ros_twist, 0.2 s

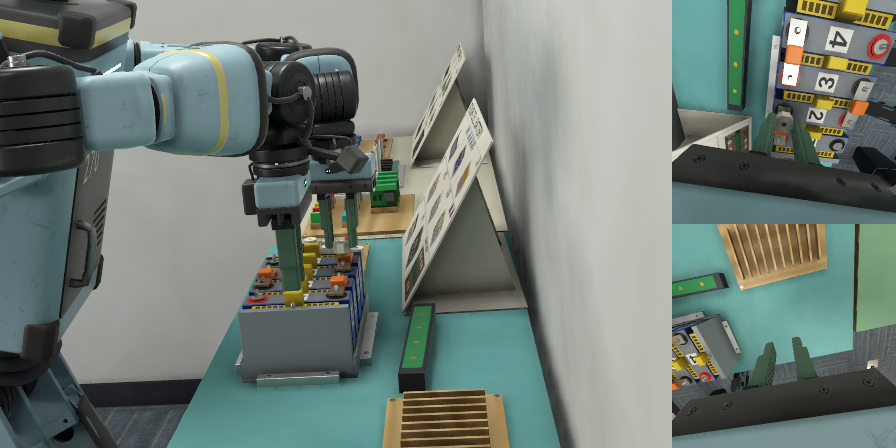R 376 -330 208, 0 -2 -100, -10 -99 2, 24. L 432 3 151, 0 0 -100, -98 18 0, 23. Base. Camera 440 -1474 572, -1 97 -26, 100 -1 -9

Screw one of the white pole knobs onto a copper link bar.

right_twist: {linear: {x: 0.000, y: 0.000, z: 0.000}, angular: {x: 0.00, y: 0.00, z: 0.00}}
right_gripper: {position: 0.024}
left_twist: {linear: {x: 0.000, y: 0.000, z: -0.041}, angular: {x: 0.02, y: -0.04, z: 0.05}}
left_gripper: {position: 0.017}
cmd_vel: {linear: {x: 0.000, y: 0.000}, angular: {z: 0.00}}
